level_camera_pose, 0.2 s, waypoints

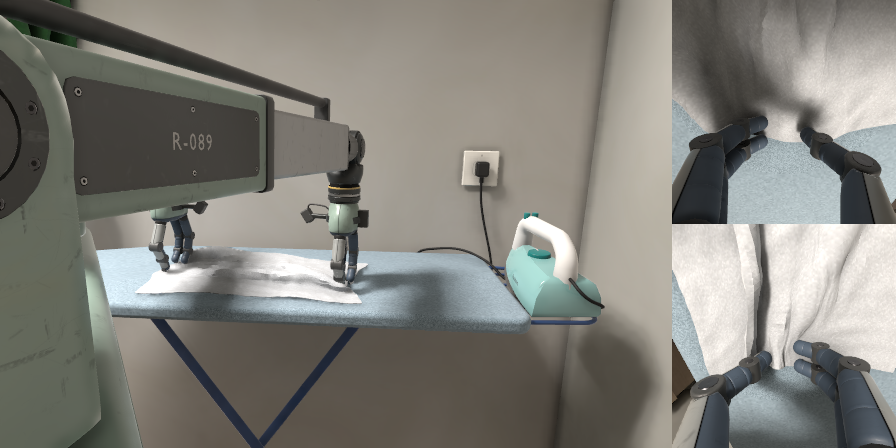R 16 286 813, 0 100 0, 23 0 97, 23, tips 0 -22 145, 12 18 146, -12 18 146. L -341 283 904, 0 100 0, -23 0 -97, 35, tips 0 27 146, 12 -25 147, -12 -26 146. Camera 1182, 0 22 98, 100 -1 0
R504571453500600500523500597023t500500500i500500500m500500500 L415571476500600500477500403035t500500500i500500500m500500500

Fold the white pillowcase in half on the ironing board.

R504572453500600500523500597024i500501500 L415572476500600500477500403035
